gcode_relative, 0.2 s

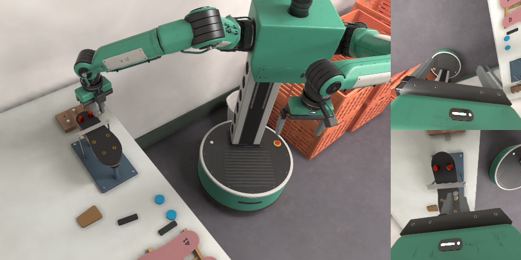R 374 -723 236, 0 0 -100, -66 75 0, 16. L 570 -97 386, 0 0 -100, 0 -100 0, 110. Base. Camera 1189 -475 1125, -64 8 -77, 3 100 7

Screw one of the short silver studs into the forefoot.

T1 G91 G1 X28.8 Y15.8 Z-7.7 A-0.3 B0.1 C11.1 S9.3
